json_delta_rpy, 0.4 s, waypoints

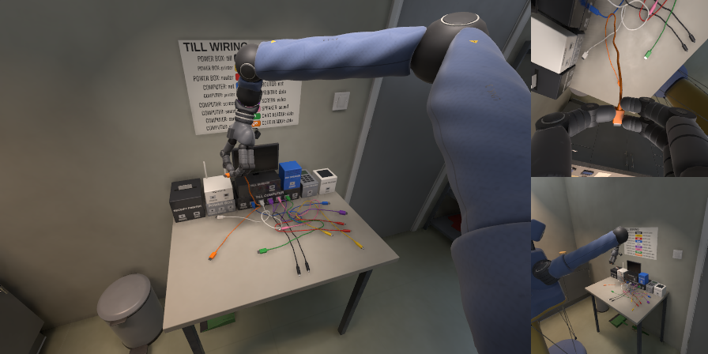R 771 -106 1118, -16 30 -94, -90 -43 1, 7, tips 0 -17 159, 15 10 161, -15 15 161. Base. Head -17 32. Camera 143 -32 1500, 81 -24 -54, -29 -96 0

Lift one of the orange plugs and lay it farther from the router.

{"arm": {"position": {"x": 20.4, "y": -10.5, "z": 95.6}, "rotation": {"roll": 1.8, "pitch": 1.0, "yaw": -4.2}, "grip": 0.00, "thumb": {"thumb_x": 0.0, "thumb_y": 15.0, "thumb_z": -9.0}, "index": {"index_x": 0.0, "index_y": -13.0, "index_z": -7.0}, "middle": {"middle_x": 0.0, "middle_y": -15.0, "middle_z": -8.0}}}
